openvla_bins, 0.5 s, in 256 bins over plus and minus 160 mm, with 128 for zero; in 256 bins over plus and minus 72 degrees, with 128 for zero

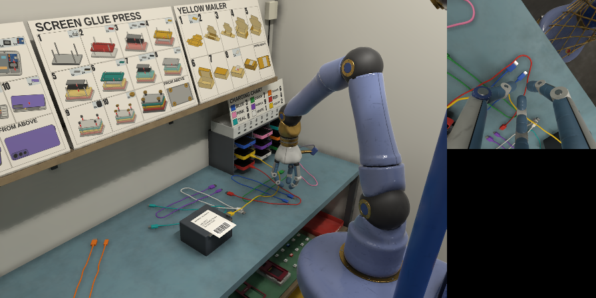R 222 118 1287, 3 91 41, -40 39 -83, 21, tips 0 -18 147, 16 10 147, -16 9 147. Base. Camera 759, 0 -89 -45

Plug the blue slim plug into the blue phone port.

129 146 137 133 98 119 37 128 128 128 128 128 128 128 128 128 128 128 128
